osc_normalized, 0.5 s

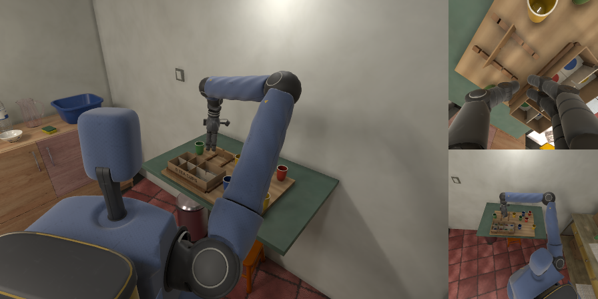R 834 -13 134, 0 7 -100, -98 -20 -2, 13, tips 0 -19 176, 15 17 178, -15 18 178. Camera -330 -344 803, 85 19 -49, 23 -97 2

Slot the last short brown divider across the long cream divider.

[0.253, -0.140, 0.012, -0.037, 0.089, -0.548, 0.82, 0.000, 0.000, 0.000, 0.000, 0.000, 0.000, 0.000, 0.000, 0.000]
